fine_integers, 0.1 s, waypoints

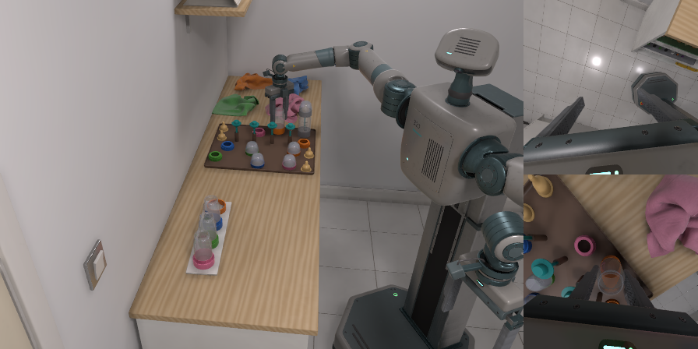R 267 -815 81, 0 0 -100, -97 -26 0, 58. L 405 546 292, 0 0 -100, 0 -100 0, 128. Base. Camera 1032 979 1111, -29 -77 -57, -94 35 1
26698,-81482,8074,-24922,19122,24,5790,40531,54569,29229,31414,0,-34,12800,0,0,0

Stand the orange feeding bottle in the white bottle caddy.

27609,-80559,15321,-24877,19120,7,5301,40558,54671,29186,31407,-1,-17,12800,20,40,12
